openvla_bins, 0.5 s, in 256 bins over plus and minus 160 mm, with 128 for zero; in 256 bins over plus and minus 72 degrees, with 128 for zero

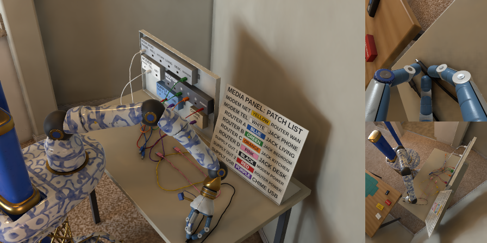R 32 413 1502, -39 92 -4, 40 20 89, 11, tips 0 -18 147, 10 6 146, -10 6 146. Base. Camera 2030, 0 -80 -60

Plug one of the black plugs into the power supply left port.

128 128 128 128 128 128 0 128 128 128 127 129 129 126 131 131 128 128 128
